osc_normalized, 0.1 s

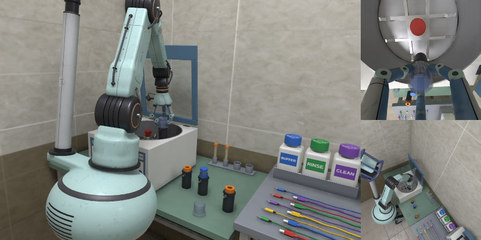R 377 126 978, 2 -4 -100, 85 -52 4, 36, tips 0 -26 146, 21 13 146, -24 13 146. Base. Camera -601 -596 1296, 82 52 -24, 54 -84 4

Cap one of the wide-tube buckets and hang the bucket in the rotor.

[-0.004, 0.003, -0.024, -0.001, 0.007, 0.000, 0.71, 0.000, 0.000, 0.000, 0.000, 0.000, 0.000, 0.000, 0.000, 0.000, 0.000, 0.000, 0.000]
